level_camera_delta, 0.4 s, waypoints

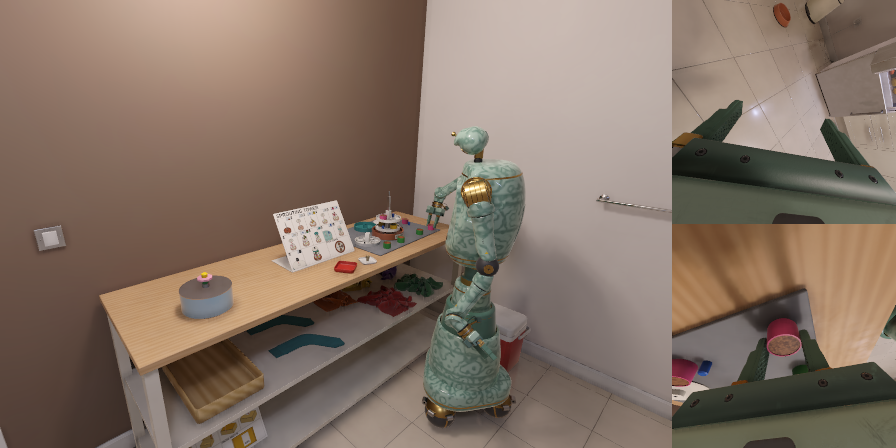R 619 725 2239, -26 94 -21, 62 0 -79, 43. L 666 1033 1331, 63 60 -49, -9 -57 -82, 110. Base. Camera 1621, 0 30 95, 100 0 0

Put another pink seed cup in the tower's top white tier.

R496487497500501500497 L500500500
